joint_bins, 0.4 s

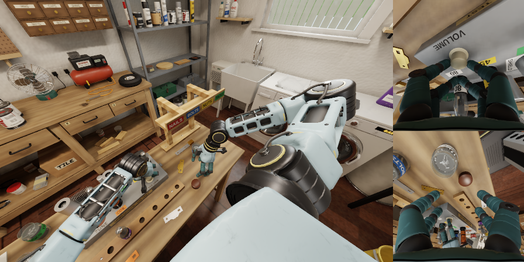R joints 37 102 -68 135 82 -44 -115, 319 -303 133, 16 28 -95, -86 51 0, 65, tips 18 -41 131, 19 41 131, -19 41 131, -19 -40 131. L joints 54 -4 -78 67 38 -71 -50, 500 -126 76, 32 -18 -93, 50 87 0, 27, tips 18 22 130, 19 -21 130, -19 -6 128, -19 7 128. Torso joints 856. Base. Camera 110 -63 679, 49 -52 -70, -73 -69 0

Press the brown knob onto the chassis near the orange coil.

112 89 117 114 74 129 165 150 128 128 128 128 128 128 128 128 128 128 128 128 134 163 144 196 135 83 154 95 129 133 129 128 121 128 128 111 130 128 145 130 128 128 128 128
